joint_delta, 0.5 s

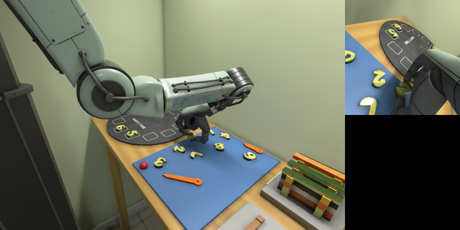R joints -44 15 76 36 -104 -107, 305 368 898, -2 0 -100, -91 42 2, 23, tips 22 27 129, 22 85 130, 8 53 80, -14 50 72. Torso joints 827. Base. Camera 415 -185 1270, -28 85 -44, 95 32 0

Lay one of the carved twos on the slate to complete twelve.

R389459579500720851497t500502499i500498499m500499501r500500500
